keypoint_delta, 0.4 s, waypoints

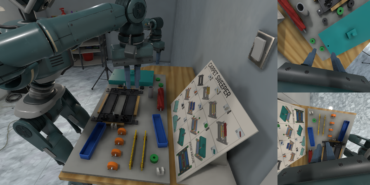R -20 257 436, 0 100 0, -97 0 -23, 16. L 91 381 918, 0 100 0, -62 0 79, 49. Base. Camera 543, 0 55 83, 100 0 0

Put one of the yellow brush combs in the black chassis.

R533516471500501489498501510 L500500501500499499500499499
